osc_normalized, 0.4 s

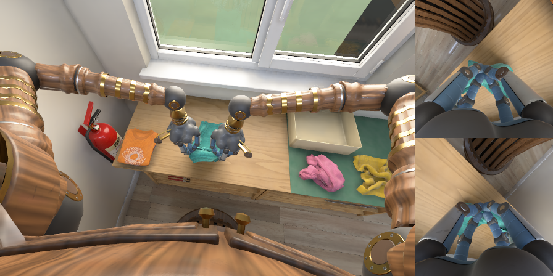R 429 0 1029, -21 14 -97, 4 99 13, 3, tips 0 -11 179, 10 -2 179, -2 12 179, -16 0 177. L 432 150 1028, -22 -13 -97, -3 99 -13, 0, tips 0 8 181, 10 1 182, -3 -10 180, -14 -1 178. Base. Camera 101 12 1795, 46 7 -88, 15 -99 0

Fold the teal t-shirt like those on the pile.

[0.269, -0.006, 0.054, -0.038, 0.092, -0.148, 1.00, 0.000, 0.000, 0.000, 0.000, 0.000, 0.000, 0.000, 0.000, 0.000, 0.000, 0.000, 0.000, 0.271, -0.009, 0.051, 0.035, 0.072, 0.154, 1.00, 0.000, 0.000, 0.000, 0.000, 0.000, 0.000, 0.000, 0.000, 0.000, 0.000, 0.000, 0.000, 0.000, 0.000, 0.000]
